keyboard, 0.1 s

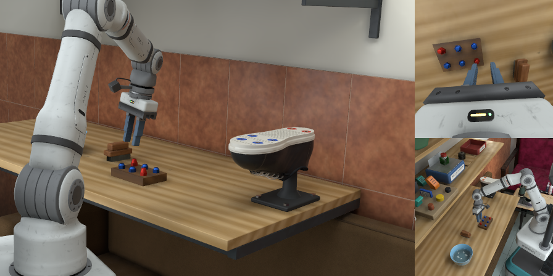R -193 384 1731, -17 99 0, -69 -12 71, 29. Base. Camera 478, 1 21 98, 100 -4 0

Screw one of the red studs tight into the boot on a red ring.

> d1 f4 s4 i1 q3 l2
